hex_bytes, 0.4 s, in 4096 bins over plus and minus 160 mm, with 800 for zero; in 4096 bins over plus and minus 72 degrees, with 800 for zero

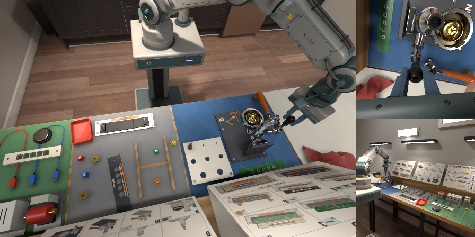R 431 509 303, 0 100 0, -49 0 87, 23. Base. Camera 707, 5 87 50, 100 -6 0

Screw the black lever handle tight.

7F68048018047F9BBFDBF800800800
